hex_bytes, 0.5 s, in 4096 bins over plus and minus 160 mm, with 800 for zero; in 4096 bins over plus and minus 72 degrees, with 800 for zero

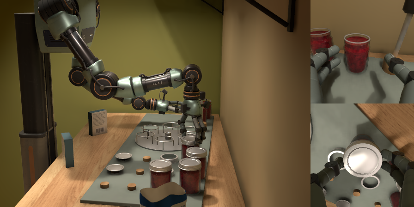R 128 470 1448, -1 100 1, 57 1 -82, 63, tips 0 -40 145, 12 40 147, -12 41 147. L 149 488 1962, 99 13 -4, -4 -1 -100, 79, tips 0 49 146, 12 -48 147, -12 -47 147. Base. Camera 587, 0 23 97, 100 1 0

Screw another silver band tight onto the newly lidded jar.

8008008008008008009D88008008008008008008008008007BE7C286E8248058015DF800800800800800800800800800800800800
